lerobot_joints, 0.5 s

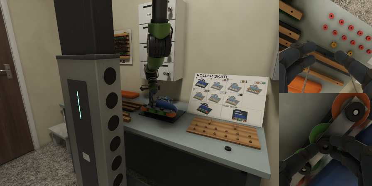R joints -38 2 70 -4 -111 -5, 322 -45 87, 1 0 -100, 73 69 1, 15, tips 0 -18 145, 12 15 146, -12 13 146. L joints 52 -17 121 -35 -83 -121, 219 500 278, 0 0 -100, -40 92 0, 28, tips 0 23 146, 12 -22 146, -12 -22 146. Torso joints 823. Base. Camera -499 -523 426, 79 56 -26, 58 -82 -3
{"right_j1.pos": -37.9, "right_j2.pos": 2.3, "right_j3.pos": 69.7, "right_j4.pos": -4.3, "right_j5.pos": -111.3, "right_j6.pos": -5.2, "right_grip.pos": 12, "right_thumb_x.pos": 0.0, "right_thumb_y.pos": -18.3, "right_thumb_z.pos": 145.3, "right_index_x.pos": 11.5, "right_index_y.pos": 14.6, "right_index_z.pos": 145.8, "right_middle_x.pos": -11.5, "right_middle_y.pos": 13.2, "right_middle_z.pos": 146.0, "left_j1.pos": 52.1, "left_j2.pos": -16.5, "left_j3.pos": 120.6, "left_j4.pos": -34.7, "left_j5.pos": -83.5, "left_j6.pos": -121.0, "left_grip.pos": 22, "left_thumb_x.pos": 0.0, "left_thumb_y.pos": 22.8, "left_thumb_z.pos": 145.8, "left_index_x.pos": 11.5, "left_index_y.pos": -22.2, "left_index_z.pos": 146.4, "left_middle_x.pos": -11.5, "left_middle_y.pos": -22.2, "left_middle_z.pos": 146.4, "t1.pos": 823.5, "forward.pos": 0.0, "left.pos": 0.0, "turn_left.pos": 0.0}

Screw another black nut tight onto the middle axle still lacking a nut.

{"right_j1.pos": -24.7, "right_j2.pos": -3.6, "right_j3.pos": 75.9, "right_j4.pos": 33.3, "right_j5.pos": -95.1, "right_j6.pos": 54.6, "right_grip.pos": 0, "right_thumb_x.pos": 0.0, "right_thumb_y.pos": -8.9, "right_thumb_z.pos": 141.9, "right_index_x.pos": 11.5, "right_index_y.pos": 6.6, "right_index_z.pos": 143.5, "right_middle_x.pos": -11.5, "right_middle_y.pos": 6.1, "right_middle_z.pos": 143.4, "left_j1.pos": 52.1, "left_j2.pos": -16.5, "left_j3.pos": 120.6, "left_j4.pos": -34.7, "left_j5.pos": -83.5, "left_j6.pos": -121.0, "left_grip.pos": 22, "left_thumb_x.pos": 0.0, "left_thumb_y.pos": 22.7, "left_thumb_z.pos": 145.8, "left_index_x.pos": 11.5, "left_index_y.pos": -22.7, "left_index_z.pos": 146.7, "left_middle_x.pos": -11.5, "left_middle_y.pos": -22.1, "left_middle_z.pos": 146.4, "t1.pos": 823.3, "forward.pos": 0.0, "left.pos": 0.1, "turn_left.pos": 0.0}
